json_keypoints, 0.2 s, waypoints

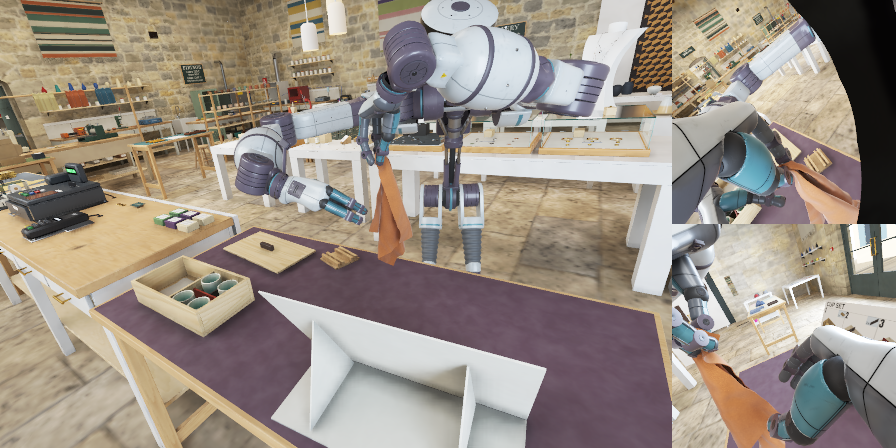R 713 -281 1129, -46 66 -59, 78 62 8, 49, tips 21 24 153, 30 92 155, 6 93 154. L 660 -217 1243, -11 -10 -99, 75 65 -14, 0, tips 21 -52 154, 31 -66 155, 4 -62 155. Base. Camera 1463 -105 1421, -88 -26 -39, -24 97 -11
{"right": {"points": [768.8, -360.6, 1199.7, 686.7, -302.2, 1126.0, 740.2, -259.8, 1131.8], "thumb": [21.3, 23.6, 153.2], "index": [29.6, 92.5, 154.6], "middle": [5.8, 92.7, 154.4]}, "left": {"points": [672.4, -205.4, 1362.1, 667.1, -210.7, 1241.9, 652.2, -223.7, 1244.8], "thumb": [21.1, -52.3, 153.5], "index": [31.2, -66.3, 155.1], "middle": [3.8, -61.9, 155.0]}, "base": [0.0, 0.0, 0.000]}

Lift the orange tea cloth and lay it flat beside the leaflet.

{"right": {"points": [769.2, -360.4, 1198.9, 687.0, -302.2, 1125.3, 740.7, -259.7, 1131.0], "thumb": [21.4, 23.4, 153.2]}, "left": {"points": [673.2, -205.4, 1361.6, 668.0, -210.6, 1241.4, 652.9, -223.8, 1244.3], "thumb": [24.3, -81.0, 141.2], "index": [29.1, -47.8, 146.7], "middle": [6.4, -51.9, 149.4]}, "base": [0.1, 0.0, 0.000]}
